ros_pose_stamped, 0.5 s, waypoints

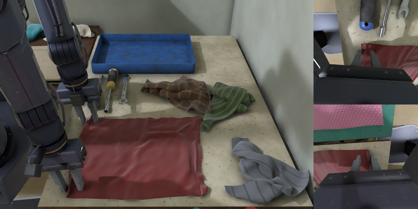R 258 -198 21, 15 -2 -99, -98 12 -16, 30. L 286 46 22, 15 -1 -99, 98 -12 15, 26. Base. Camera 398 -712 611, 9 80 -59, 99 -11 0
right_pose: {position: {x: 0.2578, y: -0.1981, z: 0.0207}, orientation: {x: -0.661, y: 0.746, z: -0.059, w: 0.051}}
right_gripper: {position: 0.0301}
left_pose: {position: {x: 0.2862, y: 0.0455, z: 0.0223}, orientation: {x: 0.746, y: 0.662, z: 0.051, w: 0.054}}
left_gripper: {position: 0.0264}
base: {forward: 0.0000, left: 0.0000, turn_left: 0.000}

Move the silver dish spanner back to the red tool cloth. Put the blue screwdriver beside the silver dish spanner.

right_pose: {position: {x: 0.2578, y: -0.1988, z: 0.0270}, orientation: {x: -0.661, y: 0.747, z: -0.054, w: 0.046}}
left_pose: {position: {x: 0.2862, y: 0.0460, z: 0.0281}, orientation: {x: 0.746, y: 0.662, z: 0.048, w: 0.053}}
